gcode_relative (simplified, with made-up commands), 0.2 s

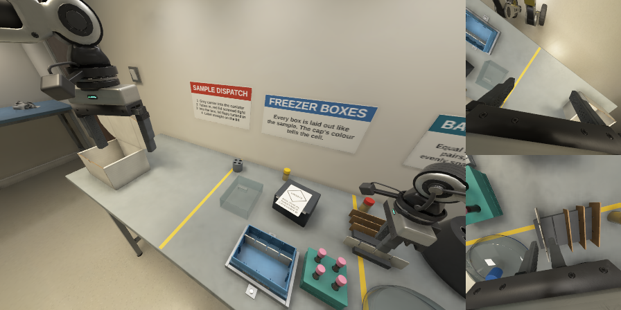R 385 -346 75, 0 0 -100, 91 -41 0, 22. L 402 287 312, 0 0 -100, 0 100 0, 110. Base. Camera 128 11 481, 83 10 -55, 12 -99 0

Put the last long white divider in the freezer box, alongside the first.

T1 G91 G1 X-0.1 Y-0.2 Z-20.2
